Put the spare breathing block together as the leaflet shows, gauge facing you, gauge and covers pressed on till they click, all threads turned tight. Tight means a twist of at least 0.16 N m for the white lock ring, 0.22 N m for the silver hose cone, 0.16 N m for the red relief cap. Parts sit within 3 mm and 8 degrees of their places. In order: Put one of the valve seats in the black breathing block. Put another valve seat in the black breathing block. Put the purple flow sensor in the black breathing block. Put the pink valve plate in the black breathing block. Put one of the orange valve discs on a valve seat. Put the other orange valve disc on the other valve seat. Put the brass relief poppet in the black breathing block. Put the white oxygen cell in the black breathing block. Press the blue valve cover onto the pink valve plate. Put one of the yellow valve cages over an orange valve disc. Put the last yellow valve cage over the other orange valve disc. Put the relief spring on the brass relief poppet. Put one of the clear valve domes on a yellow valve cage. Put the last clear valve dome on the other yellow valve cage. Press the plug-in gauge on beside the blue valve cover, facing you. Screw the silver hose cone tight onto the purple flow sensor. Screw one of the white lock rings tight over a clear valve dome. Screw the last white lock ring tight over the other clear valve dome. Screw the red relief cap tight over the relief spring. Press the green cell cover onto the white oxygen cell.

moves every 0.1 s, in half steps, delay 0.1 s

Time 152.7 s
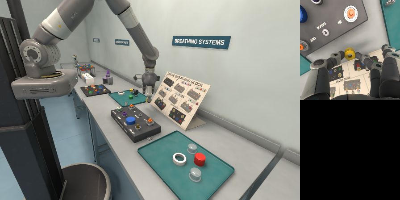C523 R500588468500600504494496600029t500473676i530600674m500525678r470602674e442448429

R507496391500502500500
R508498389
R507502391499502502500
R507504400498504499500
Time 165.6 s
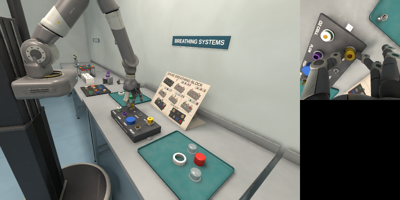C523 R470600470501600502540498592029t500473676i530601674m500524678r470595676e433443441

Rt500501500m500499500
Rt500498500m500501500
R500498500t500497500m500502500
R500484500t500496500m500503500
R498466503500504500500t500495500i500507496m500505500r500508496
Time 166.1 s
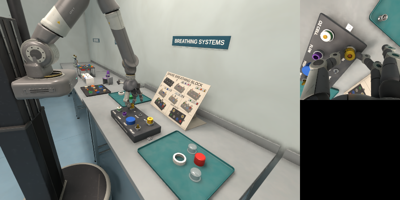C523 R470600470501600502540498592033t500471676i530601674m500526678r470595676e433443441

R488460530500522500500t500497500i500514491r500517491
R474464561500544500500i500514491r500520488
R465484586500558500500i500512491r500519487
R459504596500564500500i500509492
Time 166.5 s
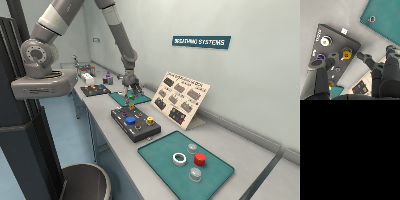C523 R467592476501600502555497583041t500467676i530613667m500531678r470610669e426439443

R459520596500566500500i500505496r500509493
R460530590501564498500i500504496
R468544576501554498500i500505496r500503497
R476552558501540498500i500506495
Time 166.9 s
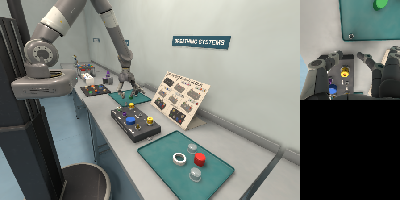C523 R457597499503600501591497542041t500467676i530619662m500531678r470623659e418444466

R488546530500522500500
R495534509503508499500r500504496
R497520501
R500508500
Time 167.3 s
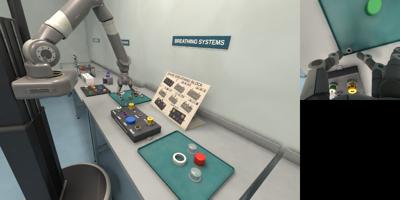C523 R455605505503600501596497528041t500467676i530624658m500531678r470622660e419449473

R500502500500500500500
hold
hold
R501506498t500505500m500495500r500503497
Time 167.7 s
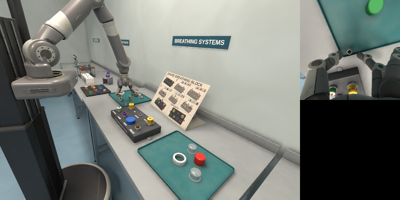C523 R455607505503600501596496528041t500467676i530624658m500531678r470622660e420450473

R501514498t500506500m500494500
R500522500
R500526500t500501500m500498500
R500522500t500504499i500499500m500494498r500502498
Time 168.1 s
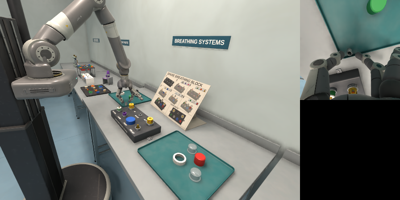C523 R455610505503600501596497528031t500472676i530624658m500526678r470621660e421452474

R500514500t500503500i500501499m500497500r500504496
Rt500503499i500501499m500496499r500503497
Rt500501500i500504496m500500501r500505496
Ri500504496r500503497
Rr500505496
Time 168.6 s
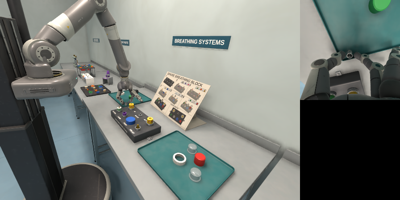C523 R455613505503600501596496528024t500474675i530621660m500522678r470621661e423454476

Rt500503500i500504497m500496500
R500500500t500504500m500494500
R500502500t500504500
Rt500504500m500494500
Rt500499500m500498499
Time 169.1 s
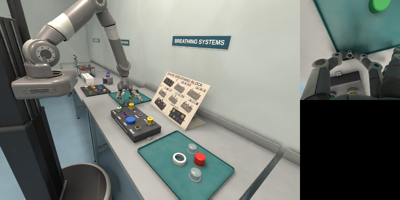C523 R455613505503600501596496528017t500478676i530624657m500518679r470623659e423454476

Rt500502499i500498502m500494498r500501499
Rt500505498i500493506m500491496r500496503
Rr500492507
R500496500t500506498i500492506r500491507
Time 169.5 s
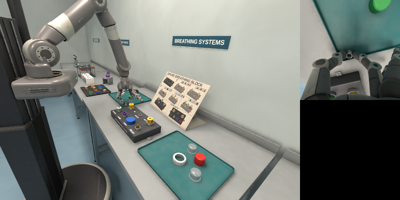C523 R455613505503600501596496528016t500477676i530622659m500516678r470621660e423454476

R501482498i500492506r500493505
R501466494i500492506
R504446470500502500500i500492505r500495504
R508434442500504500500i500492505r500494504
